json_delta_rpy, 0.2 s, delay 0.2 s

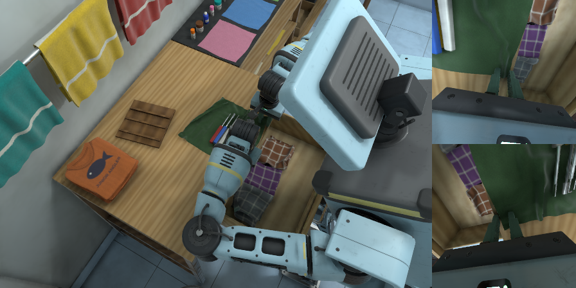R 430 -142 813, 0 0 -100, 100 -3 0, 20. L 429 54 813, 1 -1 -100, -100 3 -1, 17. Base. Camera 263 494 1811, 24 -41 -88, -87 -48 -2

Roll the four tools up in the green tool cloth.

{"right": {"position": {"x": 1.9, "y": -0.8, "z": -0.1}, "grip": 0.13}, "left": {"position": {"x": 2.5, "y": -0.2, "z": 0.0}, "grip": 0.10}}
